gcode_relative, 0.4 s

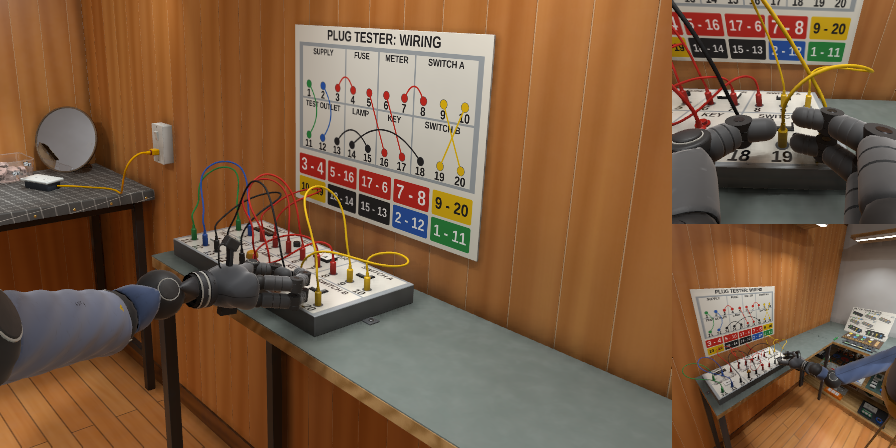R 760 -101 79, 98 17 -13, 17 -99 -3, 14, tips 0 -19 159, 15 17 160, -15 17 160. Base. Camera 244 -1148 546, 47 83 -30, 87 -49 1

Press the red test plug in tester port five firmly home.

G91 G1 X-29.8 Y-5.4 Z21.5 A0.0 B0.0 C0.0 S13.9
